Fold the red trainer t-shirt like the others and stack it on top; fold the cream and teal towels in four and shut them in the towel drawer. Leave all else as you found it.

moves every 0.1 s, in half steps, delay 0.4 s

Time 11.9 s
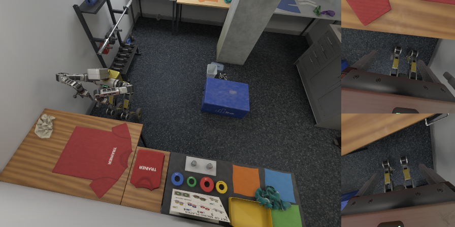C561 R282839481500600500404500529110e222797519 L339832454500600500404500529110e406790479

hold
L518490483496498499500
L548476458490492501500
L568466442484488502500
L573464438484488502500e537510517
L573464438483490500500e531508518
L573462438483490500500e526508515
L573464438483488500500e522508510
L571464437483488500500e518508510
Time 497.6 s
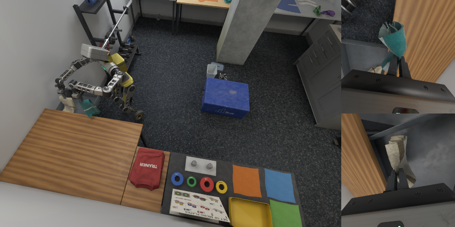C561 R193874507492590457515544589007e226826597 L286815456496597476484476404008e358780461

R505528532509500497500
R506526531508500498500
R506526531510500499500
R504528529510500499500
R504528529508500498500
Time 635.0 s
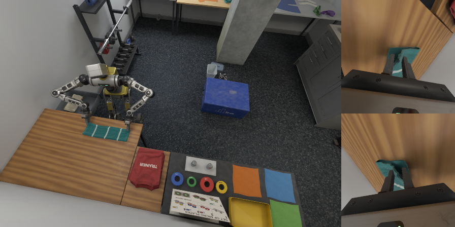C561 R280877424496576436519564574022e217812480 L393877407483576438492436424022e457803478

R496482514507498500500 L509482511507500497500
R491476510510498499500 L510476507509502497500
R490474508513500499500 L511474505512502496500
R490474508513500499504 L512474503512500496504
R490474508513498499500 L512474503512500496500
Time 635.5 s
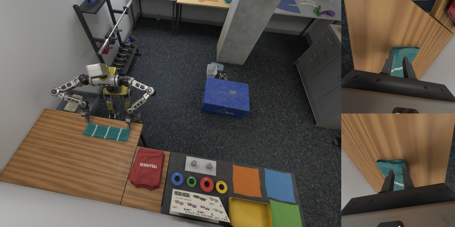C561 R280873429496579439519561577026e215810482 L395873411484579441492439421026e459801482

R490474508512498501503e494474508 L511474505512502496503
R491476503513500502500e497476501 L509476501512500496500
R492478497513500502503 L508478496512500496503
R492478494513500502500 L507478493511500495500
R491478496512500501504 L506476494512500493504
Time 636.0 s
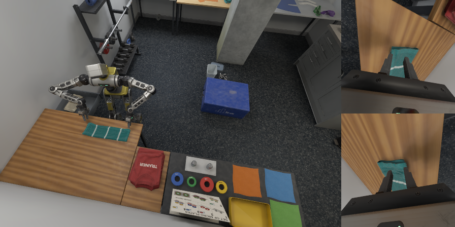C561 R277867431498585447519552583030e213806486 L398867412486585449489447416030e459798484

R491478496512500501500 L506476494512500493500
R492480497512498501500 L506480494511502495500
R497486498507498500500 L505488496
L503496499503500499500
R498500499
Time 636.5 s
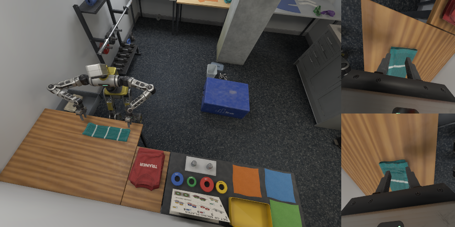C561 R275860431497591458518541589040e213800486 L400860412490591460487459410040e458793481

hold
R501500498502500501500 L498500499
R502502494502490504500
R502504487504476505500 L500500500
R501506484506472506500
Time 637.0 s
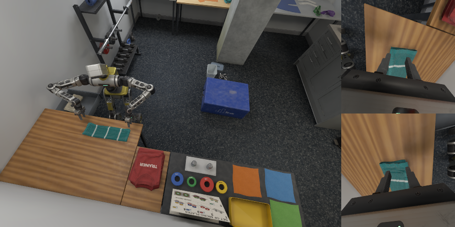C561 R274858430497593463517537591040e213799486 L401857411491593464486463408040e457792480

R502506482506472509503
R502504482506472509500
R501504484506472506500
R502504482506472506500
R501506484506472509500
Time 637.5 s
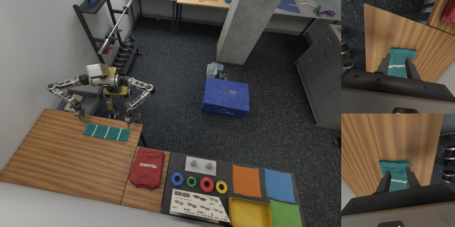C561 R274858428499594466500534594040e214799483 L401857411491593464486463408040e457792480

R501506484504470508500
R501504484506470506500
R500504483506472506500e510490485
R501504481504472508503
R502504482504472508500
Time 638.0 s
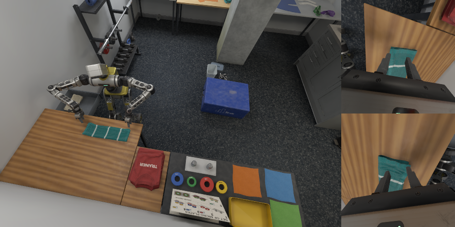C561 R275860423500596470476529593043e216799480 L401857411491593464486463408040e457792480

R502508487507472507500
R501510488506472506500
R501510488504472505500
R502512489502472504500
R502512489502470504500
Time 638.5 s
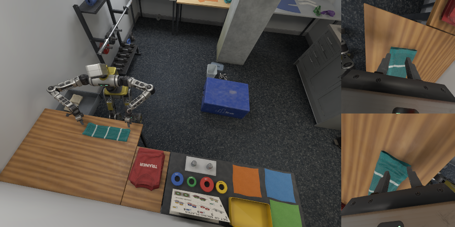C561 R275861419501597475449522584046e218797476 L401857411491593464486463408040e457792480

R502512489502470504500
R502514489503472502500
R501514491503472502500
R501512491504470505500
R504512491504470505500
